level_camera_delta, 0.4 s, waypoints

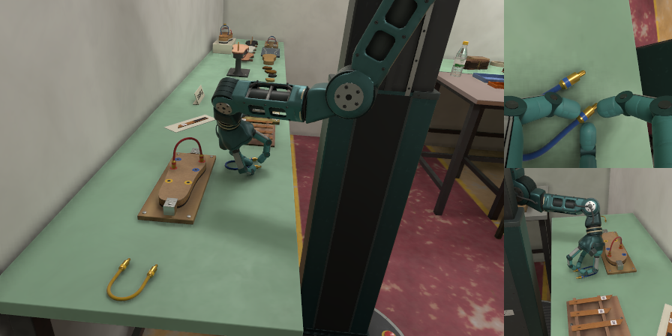R 37 451 876, 51 85 15, 64 -26 -72, 22, tips 0 -18 136, 17 10 137, -17 10 136. Base. Camera 458, 3 46 89, 100 -6 0

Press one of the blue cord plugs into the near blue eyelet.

R500503499499500499491t500504501i495497500m504498501 B500500500
